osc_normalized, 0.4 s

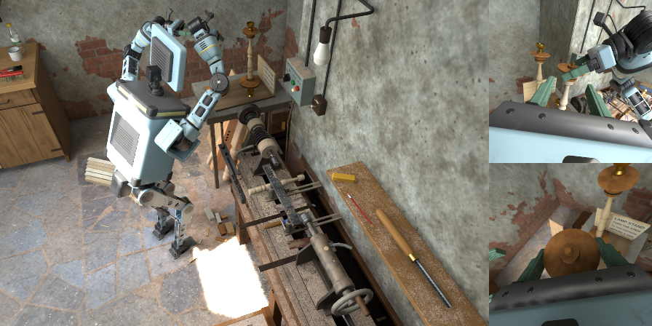R 530 45 1408, 70 28 -65, 37 -93 0, 91. L 465 157 1425, 49 -87 -3, -87 -49 -2, 60. Base. Camera -635 -1521 2450, 46 52 -72, 75 -67 -1

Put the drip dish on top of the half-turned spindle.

[0.002, 0.000, -0.034, 0.000, 0.000, 0.000, -0.46, 0.000, 0.000, 0.000, 0.000, 0.000, 0.000, -0.09, 0.000, 0.000, 0.000]
